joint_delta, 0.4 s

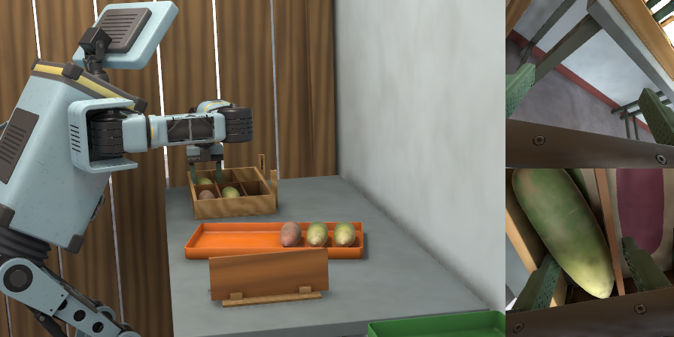R joints 121 17 -93 103 -91 89 19, 454 -25 42, -1 -3 -100, 92 -40 0, 66. L joints -39 0 34 143 -68 56 -59, 199 264 -6, 77 -58 -27, -36 -75 56, 110. Torso joints 341. Base. Camera -596 -2115 585, 49 84 -21, 86 -51 -5

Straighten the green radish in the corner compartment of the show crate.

R499479501473499500494499 B500500500
